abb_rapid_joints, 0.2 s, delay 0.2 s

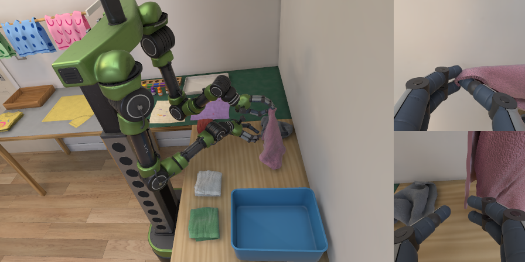R joints -43 -11 110 7 -32 103, 498 68 134, 87 4 -50, 5 -100 0, 23, tips 0 -21 146, 12 19 147, -12 19 146. L joints -30 0 134 -8 -92 24, 557 23 334, 98 -14 -16, -18 -15 -97, 0, tips 0 7 146, 12 -5 148, -12 -5 147. Torso joints 662. Base. Camera 446 -897 1062, -18 73 -66, 98 9 -17
T_ROB_R: MoveAbsJ [-42.7,-11.1,110.3,7.2,-31.9,102.5], vmax, fine, tool0;
T_ROB_R: g_MoveTo 22.5;
T_ROB_R: Set_thumb [0.0,-20.6,145.7];
T_ROB_R: Set_index [11.5,19.1,146.9];
T_ROB_R: Set_middle [-11.5,19.0,146.5];
T_ROB_L: MoveAbsJ [-30.1,-0.1,133.8,-8.2,-92.5,23.8], vmax, fine, tool0;
T_ROB_L: g_MoveTo 0.0;
T_ROB_L: Set_thumb [0.0,6.8,145.9];
T_ROB_L: Set_index [11.5,-5.4,147.7];
T_ROB_L: Set_middle [-11.5,-4.8,147.1];
Set_torso [662.3];
Set_base [0.0,0.0,0.0];

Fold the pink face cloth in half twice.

T_ROB_R: MoveAbsJ [-41.1,-9.1,107.1,10.3,-31.0,99.2], vmax, fine, tool0;
T_ROB_R: Set_thumb [0.0,-21.3,145.8];
T_ROB_R: Set_index [11.5,19.8,147.0];
T_ROB_R: Set_middle [-11.5,19.6,146.6];
T_ROB_L: Set_thumb [0.0,-11.5,136.5];
T_ROB_L: Set_index [11.5,10.1,140.6];
T_ROB_L: Set_middle [-11.5,9.1,140.7];
Set_base [-0.1,-0.3,0.0];
